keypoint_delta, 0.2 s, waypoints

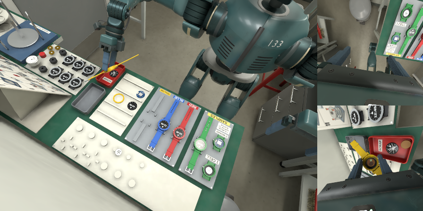R -159 541 458, -23 80 -56, 27 60 75, 45. L 428 443 132, 0 100 0, -86 0 51, 110. Base. Camera 622, 8 88 46, 100 -9 0

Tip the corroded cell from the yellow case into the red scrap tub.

R487522518525481481530477452 L499500500 B500500500
